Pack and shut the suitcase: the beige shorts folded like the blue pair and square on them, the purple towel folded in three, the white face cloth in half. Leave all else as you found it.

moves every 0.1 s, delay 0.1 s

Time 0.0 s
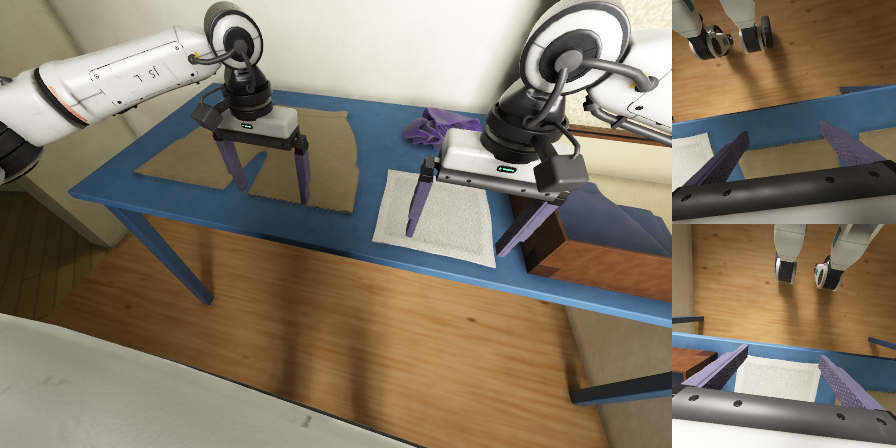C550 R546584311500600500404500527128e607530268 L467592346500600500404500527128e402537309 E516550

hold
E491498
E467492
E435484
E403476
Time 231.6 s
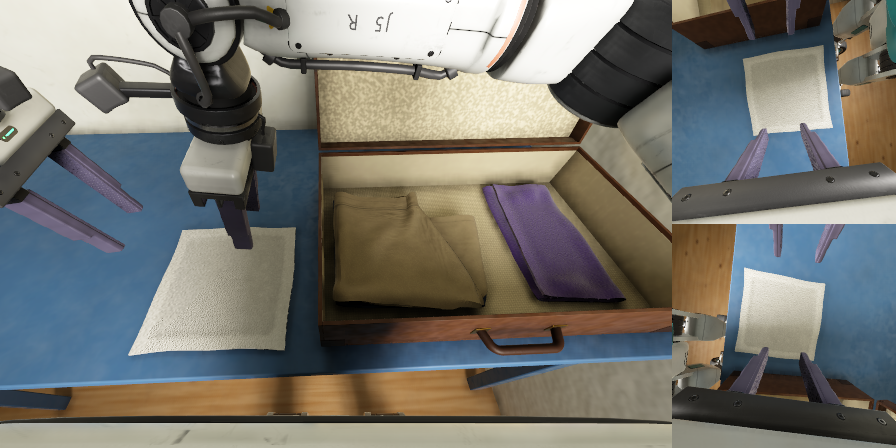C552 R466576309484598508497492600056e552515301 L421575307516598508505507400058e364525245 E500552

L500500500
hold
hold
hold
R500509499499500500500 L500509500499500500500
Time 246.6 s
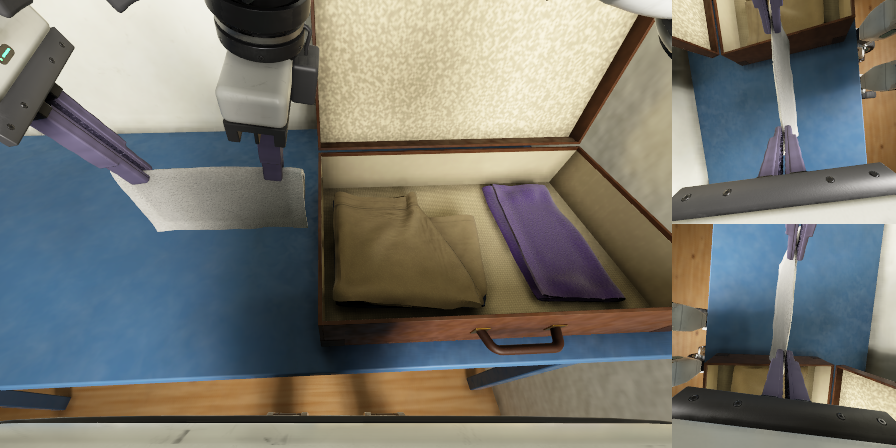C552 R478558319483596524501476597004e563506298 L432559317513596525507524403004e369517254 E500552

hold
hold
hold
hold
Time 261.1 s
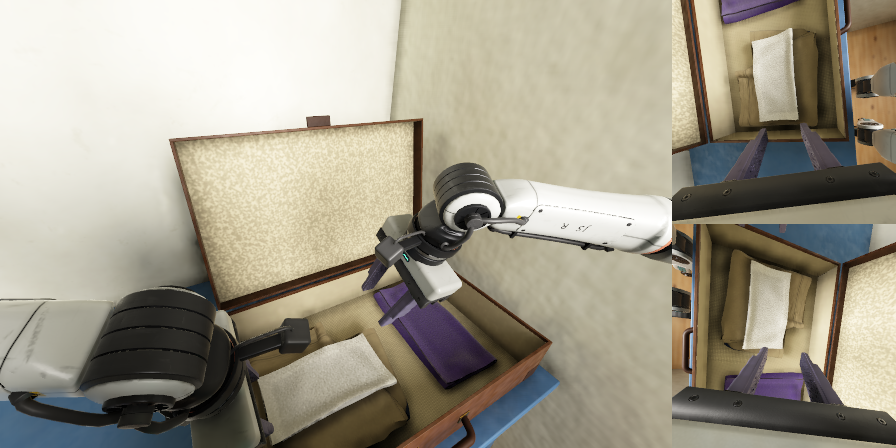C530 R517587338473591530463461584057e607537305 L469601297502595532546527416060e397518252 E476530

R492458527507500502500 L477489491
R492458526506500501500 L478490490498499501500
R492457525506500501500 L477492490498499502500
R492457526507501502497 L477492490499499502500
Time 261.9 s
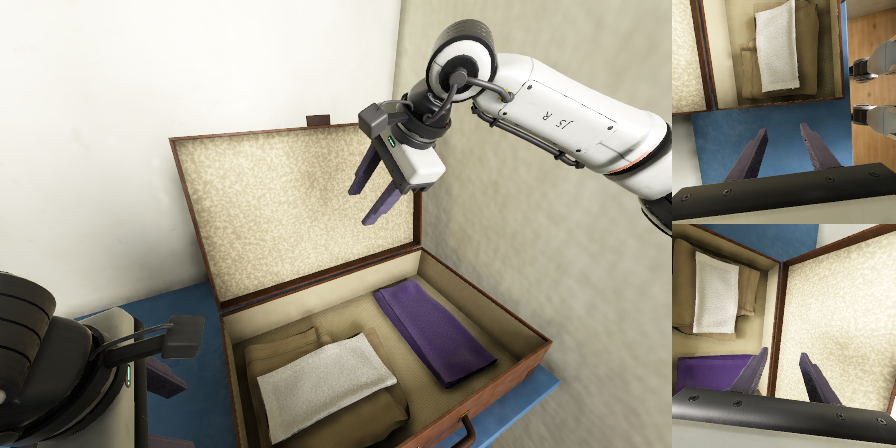C530 R510548361469582547465444575054e595524312 L448592287498596529547526416060e382516232 E476530

R489461530507501502500 L473492489498499502500
R489462533508500502500 L472492488
R487465534508500502500 L470492487499499501500
R485468536508501502497 L469492487498498502500
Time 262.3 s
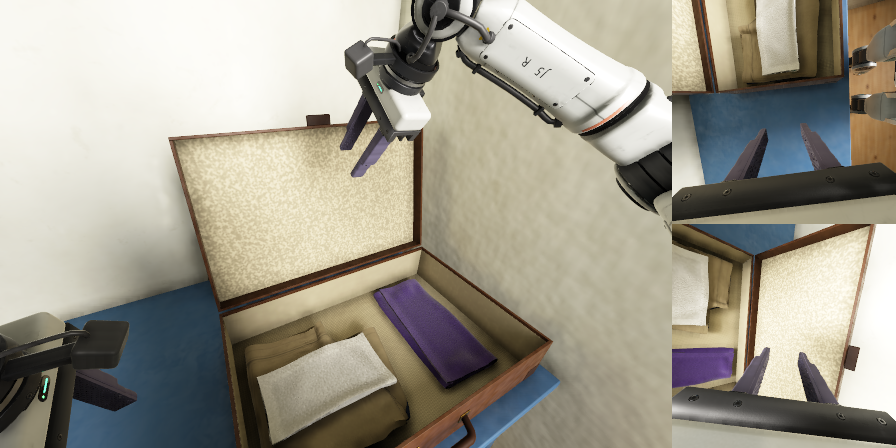C530 R505531375467576556467435569051e585518315 L435589282496596527548526416060e376518219 E476530

R484473539508501502500 L469492487
R483477542508501502500 L469492487499499501500e491506466
R484481540507501501500 L470493488499499501500
R485485536506500501500 L474494489
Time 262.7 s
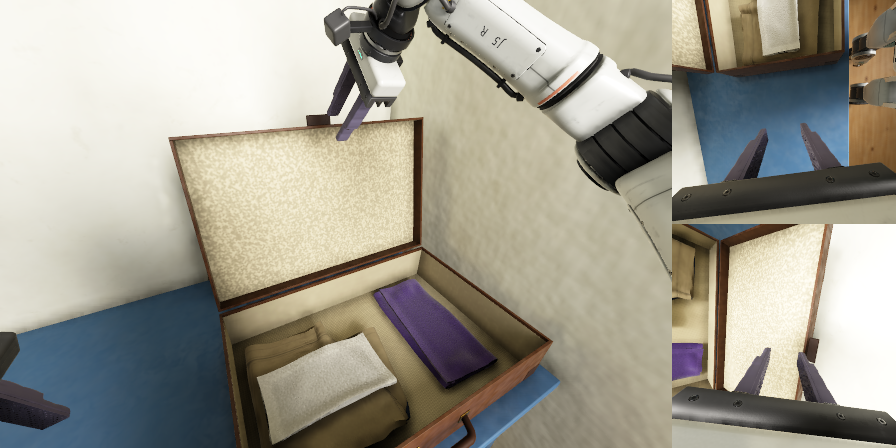C530 R498519393466569564470428562048e573513317 L421585276494596526549525417060e372522204 E476530

R488490528505500501500 L481495492499500501500
R492494519504500501497 L488497495
R497497509 L494499497
R500499503 L498499499500499501500
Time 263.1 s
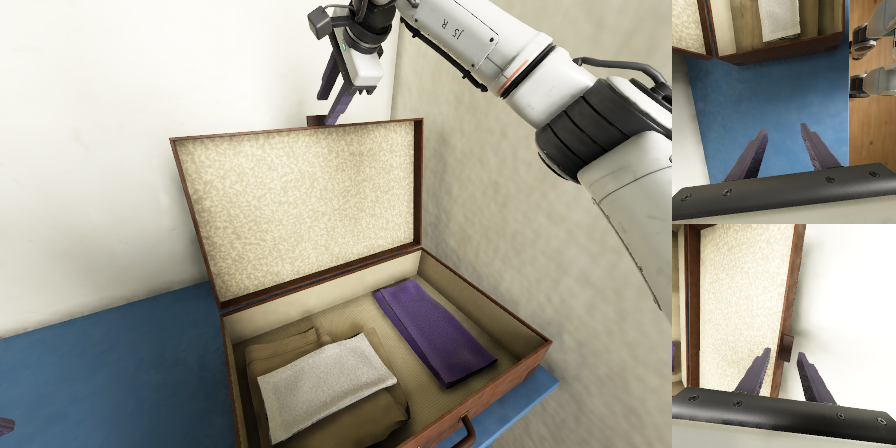C530 R493515403465565568470424558048e566512318 L414584273493597525549525416060e371524198 E476530

hold
R500501500
hold
hold
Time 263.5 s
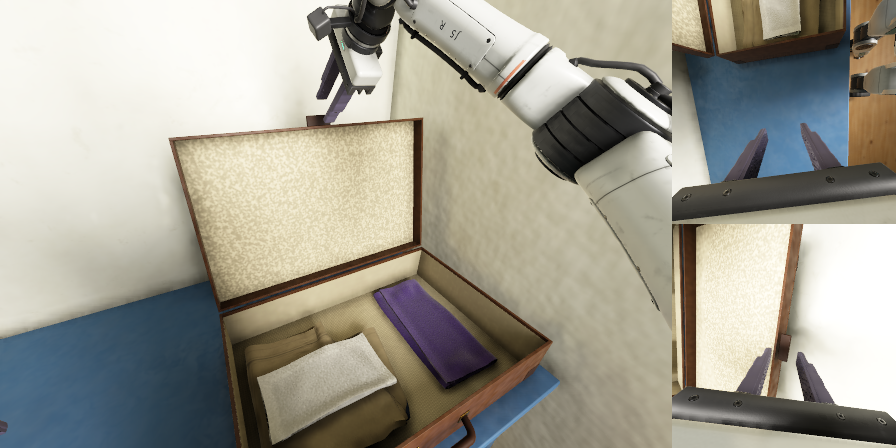C530 R493515404465564568471423557045e566512318 L413583273492597525549525417060e371524198 E476530

hold
R498503502500501500500
R496507504
R495510507
R494512509500500500497
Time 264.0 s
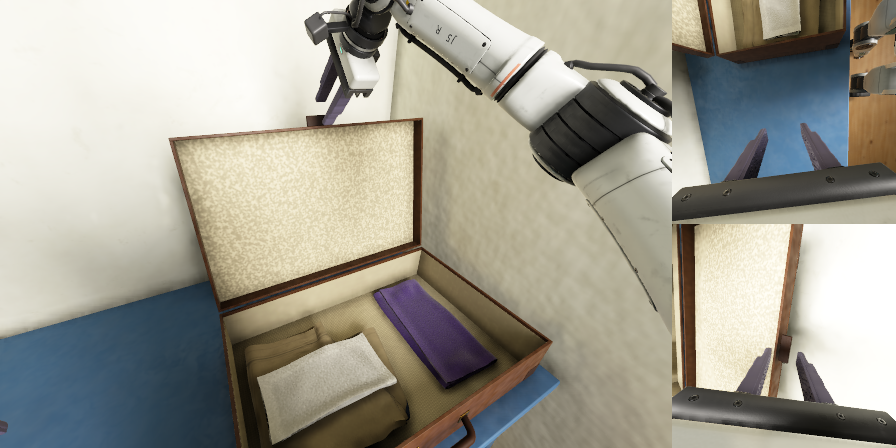C530 R492517405466564568471424558045e564513319 L414583273492597525549525417060e371524199 E476530

R494512510500500500497
R494512511
R494510511
R495509510
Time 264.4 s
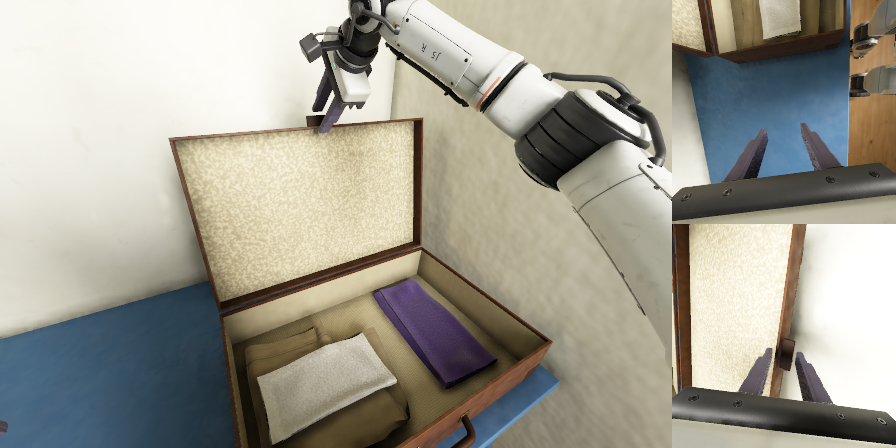C530 R489523409466565568471424558042e561515320 L414583273492597525549525417060e371524199 E476530

R497507508
R498504505
R499501502
hold
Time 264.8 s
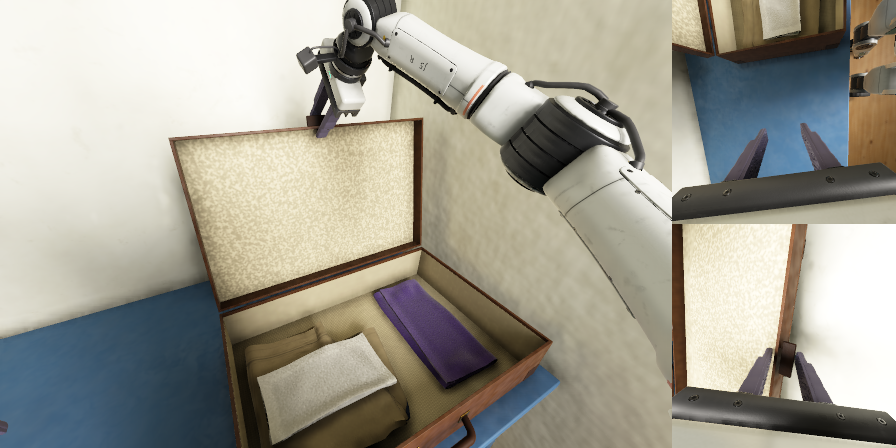C530 R488525412466565568471424558042e559516320 L414583273492597525549525417060e371524199 E476530

R500500500
hold
R500500500500500500496
R501501498
R502502496
R503502496500501500497
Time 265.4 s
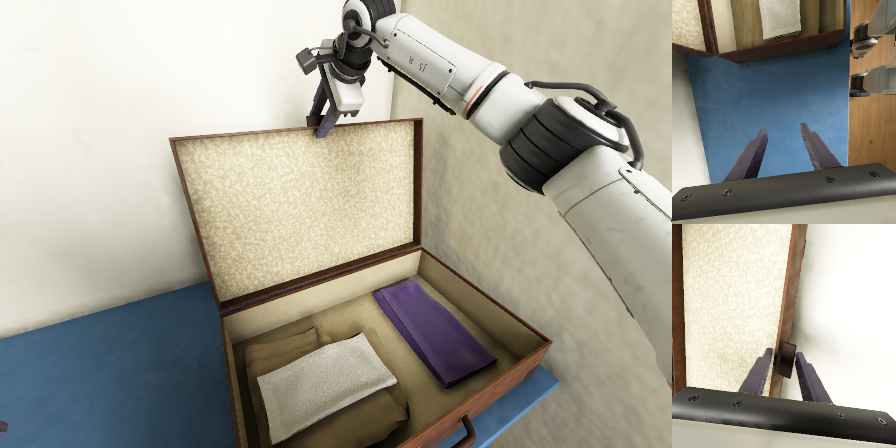C530 R488525412466564569471423557038e560517320 L414583273492597525549525417060e371524199 E476530

R503501495
R504502494499500500500
R504502494
R504502495
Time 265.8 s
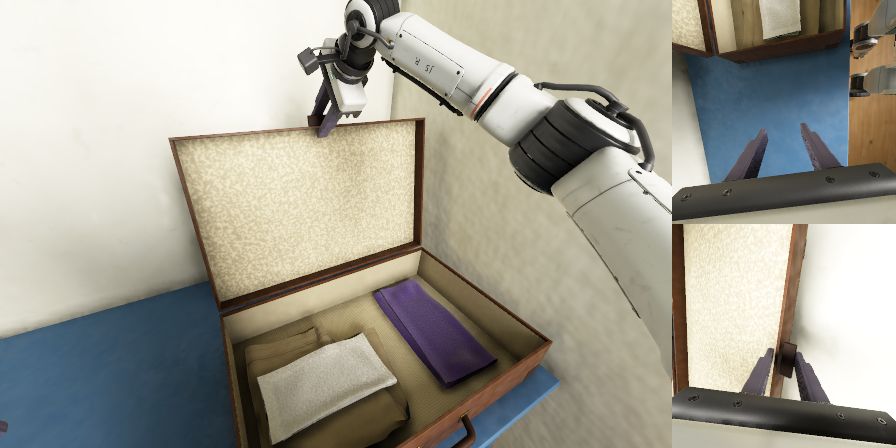C530 R489525410466564569472423557038e563517320 L414583273492597525549525417060e371524199 E476530

R503502495
R503502495
R503502495
R503502495
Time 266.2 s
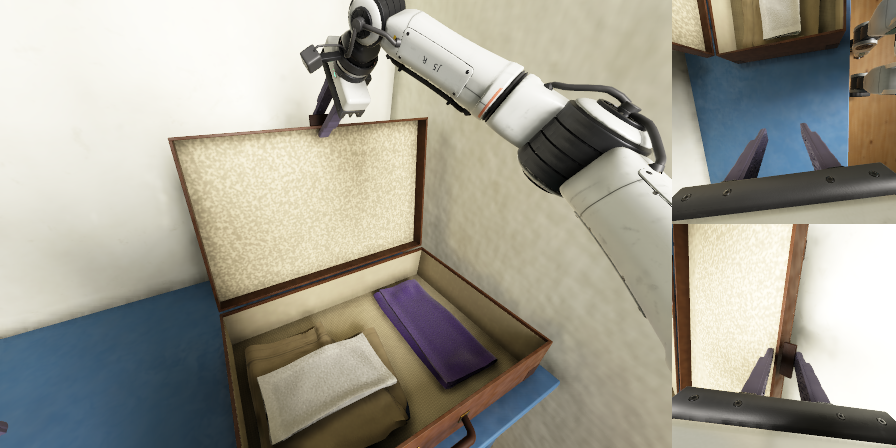C530 R490524408466564569472423557038e565517320 L414583273492597525549525417060e371524199 E476530

R504502495
R504502495
R504502495
R503502495
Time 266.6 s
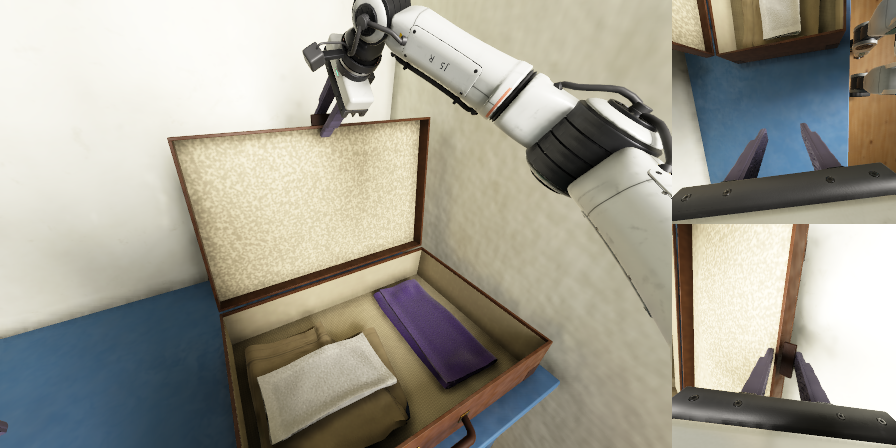C530 R491524406466564569472423557037e568517320 L414583273492597525549525417060e371524199 E476530

R503502495
R504502495
R504502495
R504502495
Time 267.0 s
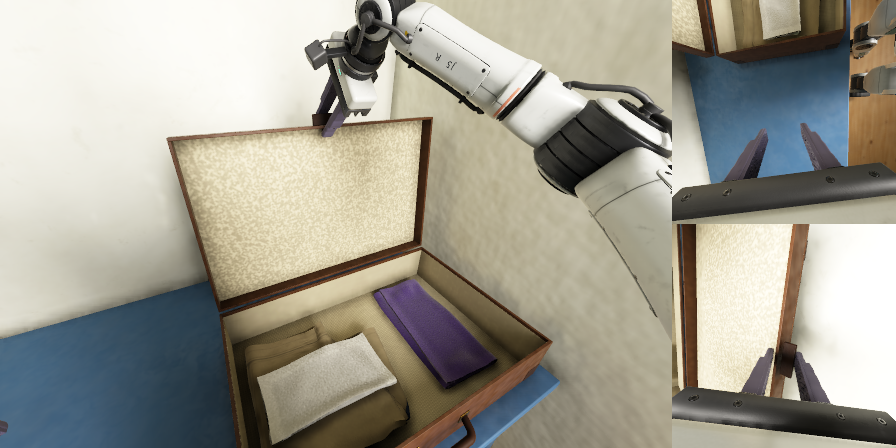C530 R492523403466564569472423557037e570517319 L414583273492597525549525417060e371524199 E476530

R503502495
R503502495
R504502495
R504502495
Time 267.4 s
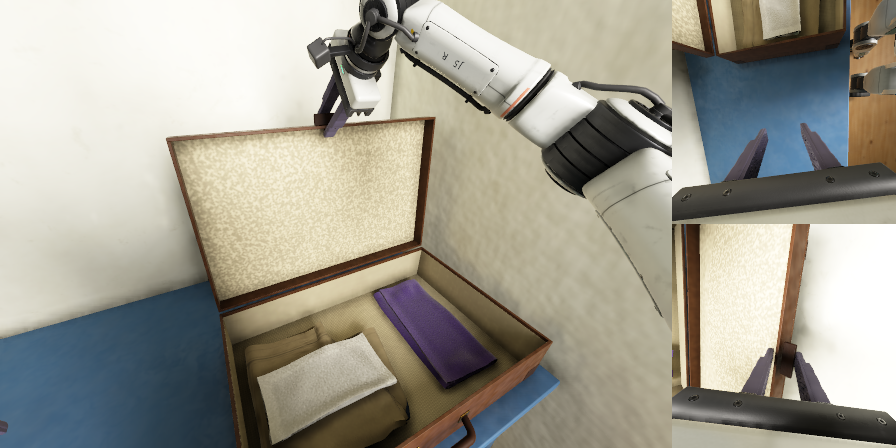C530 R493523401466564569472423557037e572517319 L414583273492597525549525417060e371524199 E476530

R504502495
R503502495
R503502495
R503502495
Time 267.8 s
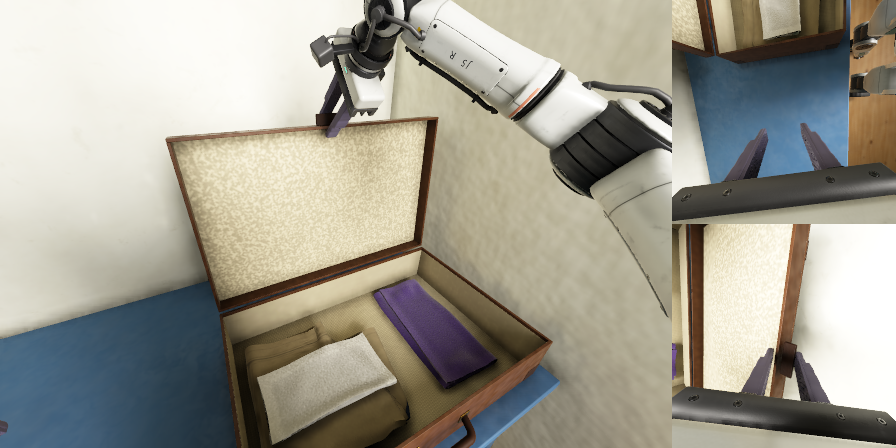C530 R495523399466564569472423557037e574517318 L414583273492597525549525417060e371524199 E476530

R503503495
R504503495
R504503495
R503503495
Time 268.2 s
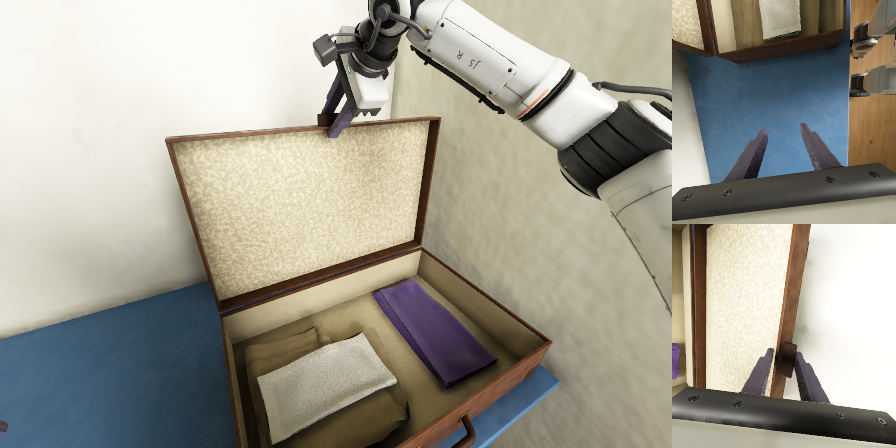C530 R496522397466564569472423557037e576517318 L414583273492597525549525417060e371524199 E476530

R503503495
R503503495
R503503496
R503503497
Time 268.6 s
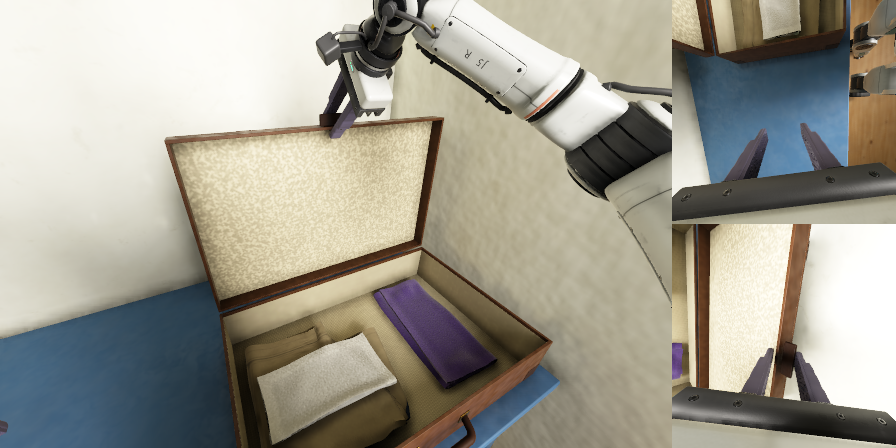C530 R497522394466564569472423557037e577517318 L414583273492597525549525417060e371524199 E476530

R502503498
hold
hold
R502504497
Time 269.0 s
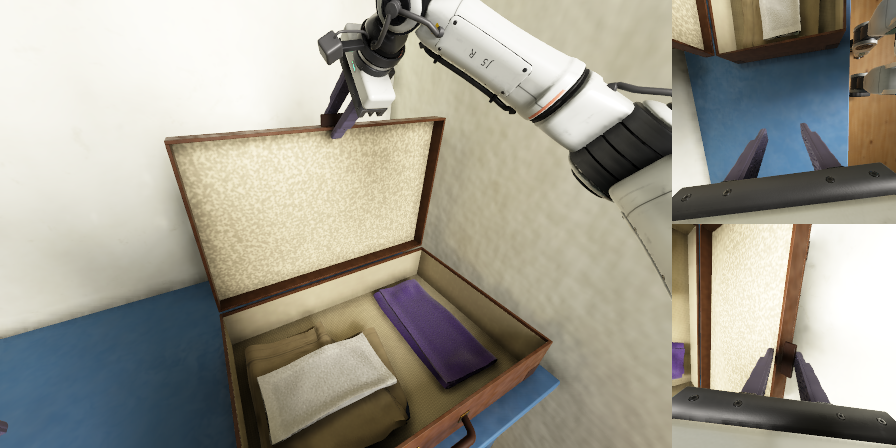C530 R497522394466564569472423557037e578517317 L414583273492597525549525417060e371524199 E476530

R504504494
R506505491e510499496
R507506489
R508506487498500499500 L500500501
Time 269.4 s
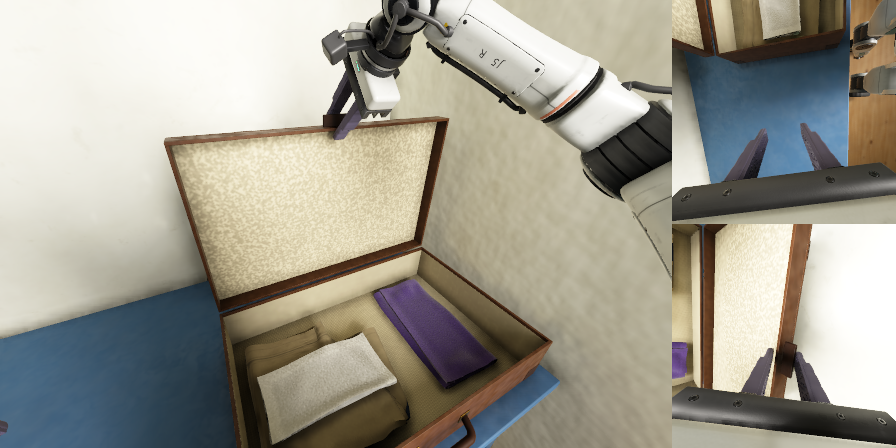C530 R499522390466563569472423557038e582517316 L414583273492597525549525417060e371524199 E476530

R507505487
R507504487
R507504487
R507503487
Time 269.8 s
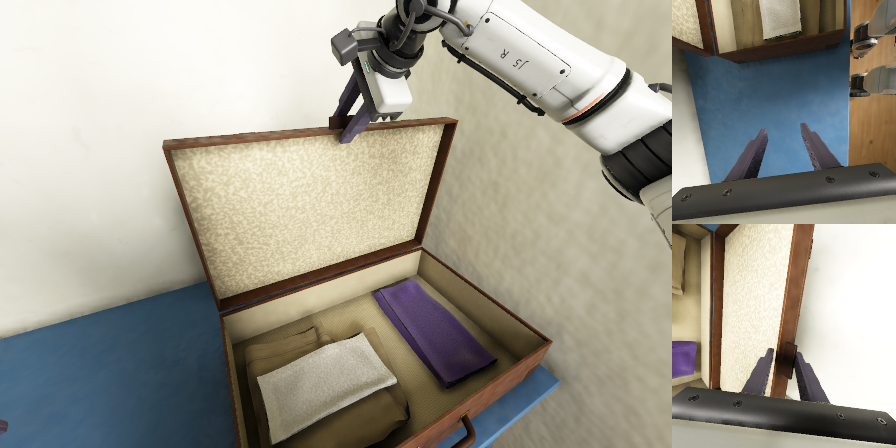C530 R502523384466564569471423558037e586518315 L413583273492597525549525417060e371524199 E476530

R507502487
R507502487
R507501487
R506500487
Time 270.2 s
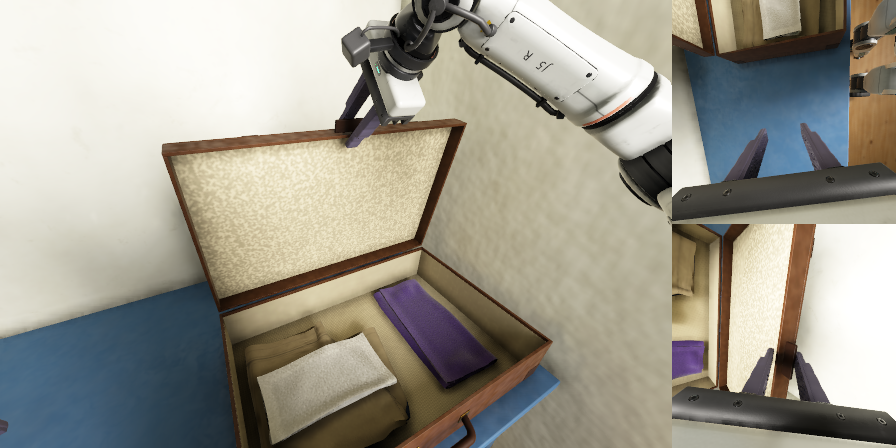C530 R505524378466565568471424558037e590518313 L413583273492597525549525417060e371524199 E476530

R506500487500500500503
R506502487
R507503487
R507503488
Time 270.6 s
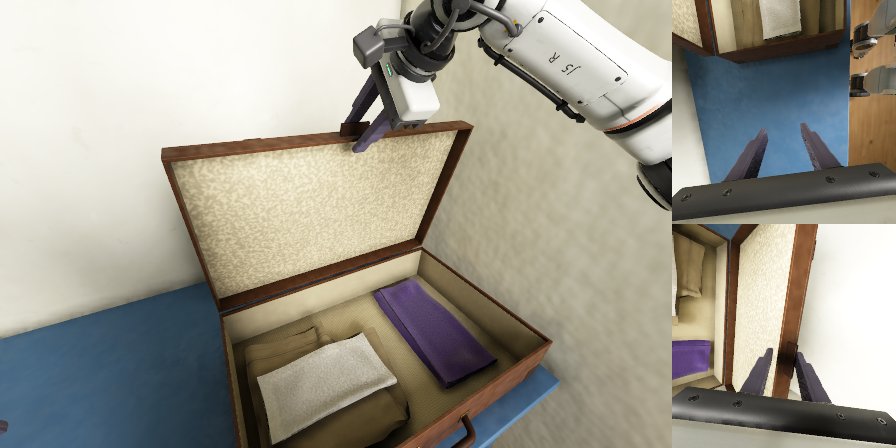C530 R508524372466565568471424558040e594519311 L413583273492597525549525417060e371524199 E476530

R506504488
R506504488
R506504488
R506504488499500500503
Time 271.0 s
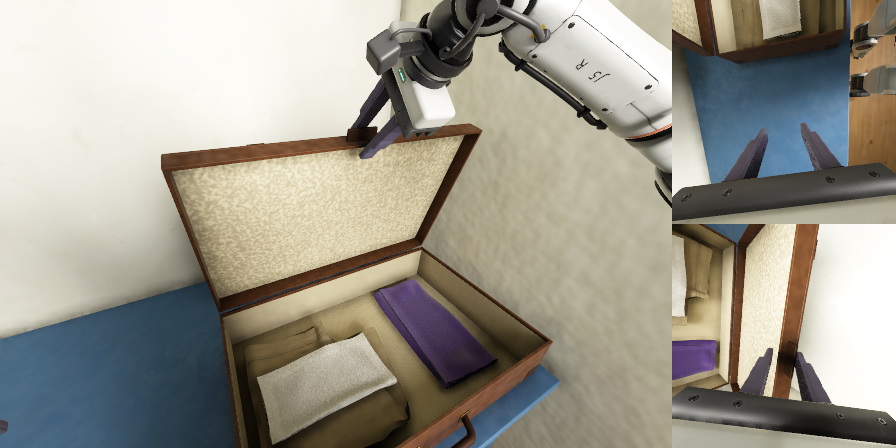C530 R511526367466565568471424558040e598521309 L413583273492597525549525417060e371524199 E476530

R505504489
R504504493500500500500
R502502496
R501501498
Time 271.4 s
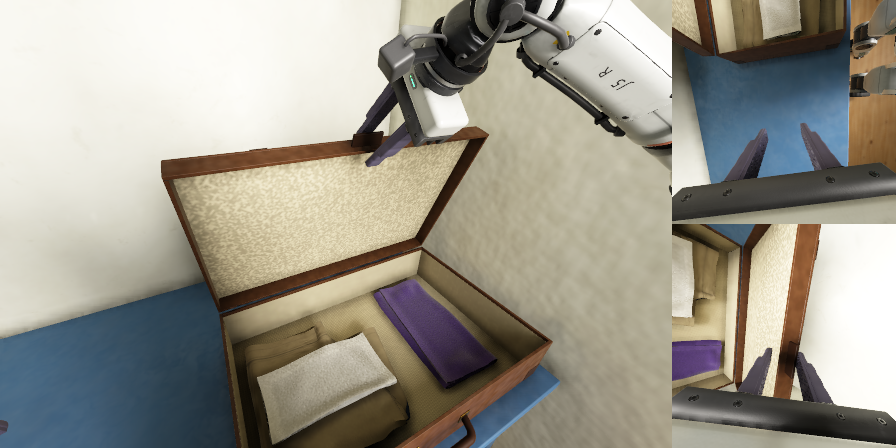C530 R513527363466565568471424558043e600522308 L413583273492597525549525417060e371524199 E476530

hold
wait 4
R499500501 B499500500
R499500502 B498500500
R499500503 B496500500
